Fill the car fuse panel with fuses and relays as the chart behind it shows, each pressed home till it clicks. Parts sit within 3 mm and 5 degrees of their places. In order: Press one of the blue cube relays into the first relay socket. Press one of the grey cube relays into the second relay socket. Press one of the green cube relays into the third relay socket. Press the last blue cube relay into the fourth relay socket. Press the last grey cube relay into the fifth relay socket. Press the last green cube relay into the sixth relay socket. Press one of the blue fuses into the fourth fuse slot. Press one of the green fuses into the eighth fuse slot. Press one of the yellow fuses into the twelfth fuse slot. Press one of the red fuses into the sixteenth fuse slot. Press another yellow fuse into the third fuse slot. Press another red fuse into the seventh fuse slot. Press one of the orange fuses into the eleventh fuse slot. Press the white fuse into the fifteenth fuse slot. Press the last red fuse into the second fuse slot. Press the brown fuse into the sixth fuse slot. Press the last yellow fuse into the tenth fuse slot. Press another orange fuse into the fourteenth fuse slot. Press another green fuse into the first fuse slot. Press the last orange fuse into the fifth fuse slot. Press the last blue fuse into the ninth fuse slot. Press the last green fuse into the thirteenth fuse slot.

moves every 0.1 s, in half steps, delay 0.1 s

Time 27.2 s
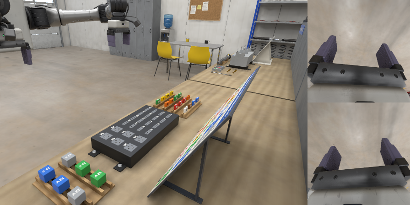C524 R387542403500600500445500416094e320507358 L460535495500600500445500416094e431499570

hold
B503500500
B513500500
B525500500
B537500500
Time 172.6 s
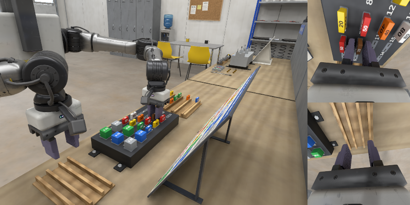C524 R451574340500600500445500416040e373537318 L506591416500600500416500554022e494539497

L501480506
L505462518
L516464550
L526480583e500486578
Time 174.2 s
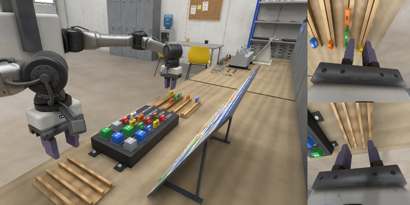C524 R451574340500600500445500416040e373537318 L528586489500600500416500554022e480535553

L519526559500502500500
L510528533
L504518512
hold
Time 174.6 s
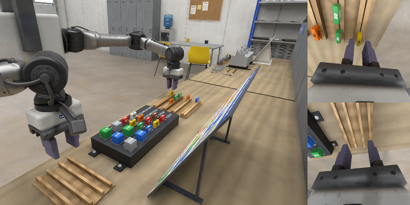C524 R451574340500600500445500416040e373537318 L530590495500600500416500555022e477536557

hold
hold
L498514499e500498500
L498526499e500498500
L497534501500498500500
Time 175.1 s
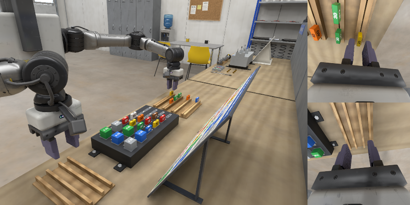C524 R451574340500600500445500416040e373537318 L530593495500600500416500555022e477536557

L500536500
L500526500
hold
hold
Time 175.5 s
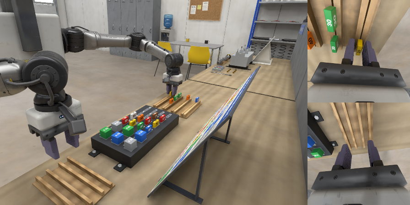C524 R451574340500600500445500416040e373537318 L529598495500600500416500554022e477537556

hold
L500500500500500500478
L500500500
hold
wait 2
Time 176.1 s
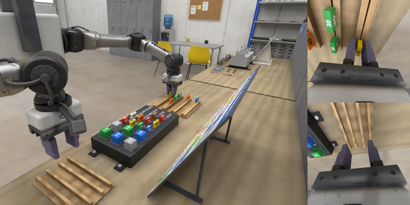C524 R451574340500600500445500416040e373537318 L529598495500600500416500554009e477537557

hold
hold
hold
L498478499
L495454492
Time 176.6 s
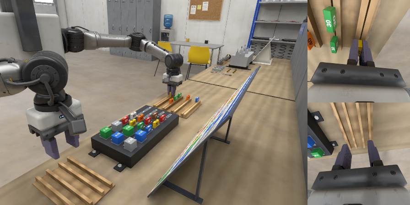C524 R451574340500600500445500416040e373537318 L529597495500600500416500554008e477537557

L486446465
L475450435
L463464413
L458480405
